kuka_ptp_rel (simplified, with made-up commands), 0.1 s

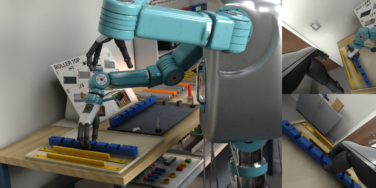R joints 48 8 -41 64 56 -66 -43, 538 -24 39, 0 0 -100, 34 94 0, 19, tips 15 36 124, 21 70 125, 5 71 125. L joints 110 33 -85 129 71 -95 93, 413 89 336, 0 0 -100, -100 0 0, 96, tips 15 12 123, 21 -106 124, 4 -106 125. Torso joints 363. Base. Camera 69 1481 623, 18 -95 -26, -98 -16 -8

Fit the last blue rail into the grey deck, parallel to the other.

R: PTP_REL {A1 0.83, A2 0.24, A3 0.12, A4 0.95, A5 0.64, A6 -1.62, A7 0.10}
R: GRIP(4.1)
R: SET_middle({middle_x 0.0, middle_y -1.1, middle_z -0.8})
L: PTP_REL {A1 -0.03, A2 0.01, A3 -0.02, A4 -0.05, A5 -0.03, A6 0.04, A7 -0.05}
